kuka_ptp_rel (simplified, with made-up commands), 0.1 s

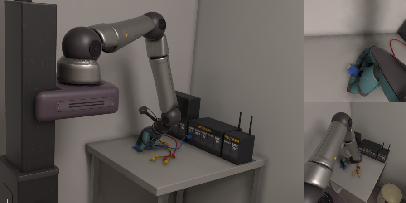R joints -17 79 -11 88 -88 -53 61, 442 214 -3, -41 23 -88, 51 86 -1, 18, tips 17 24 107, 17 70 108, 6 44 74, -10 40 66, -21 39 60. Torso joints 830. Base. Camera -484 -1042 556, 60 77 -22, 79 -60 7

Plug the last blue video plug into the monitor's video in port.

GRIP(11.5)
